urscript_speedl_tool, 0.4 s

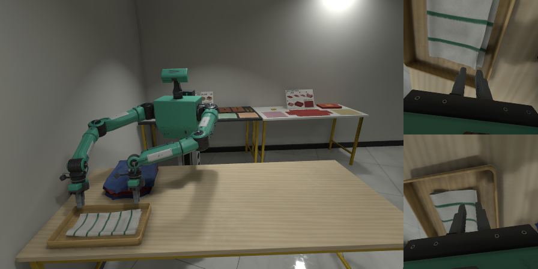R -657 712 926, 1 97 -25, -1 25 97, 19. L -366 707 941, 1 97 -26, -2 26 97, 19. Base. Camera 797, -1 35 94, 100 3 0

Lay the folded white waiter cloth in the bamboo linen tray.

speedl(in_tool([0.001, -0.017, -0.070, -0.05, 0.01, 0.00]), a=5) # right
rq_move(119) # right
speedl(in_tool([0.001, -0.018, -0.069, -0.05, -0.01, 0.00]), a=5) # left
rq_move(119) # left
set_base([0.000, 0.000, 0.000])
